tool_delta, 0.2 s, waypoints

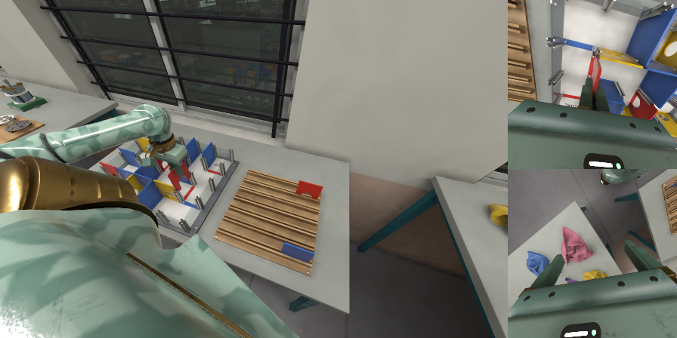R 529 132 -95, 0 100 0, -76 0 65, 110. L -267 459 402, 0 100 0, -94 0 35, 3. Base. Head 41 48. Camera 592, 0 74 67, 100 0 0

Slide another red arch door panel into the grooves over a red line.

R500501501500500500500 L500500550500500501497 B500499500 E497500
